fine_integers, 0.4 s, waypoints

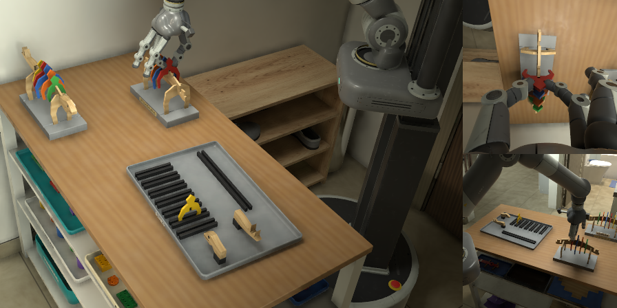R 684 20 179, 4 4 -100, 75 66 6, 16, tips 0 -22 175, 30 94 176, 0 17 177, -30 98 176. Camera 418 1649 1127, 2 -79 -62, -99 -10 9
68439,2018,17879,12787,28428,889,1639,0,-2227,17515,3034,9426,17623,0,1742,17716,-3034,9757,17552

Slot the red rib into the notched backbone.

68449,2022,16721,12815,28469,850,174,0,-973,17080,3034,9410,17628,0,-332,16841,-3034,9722,17569
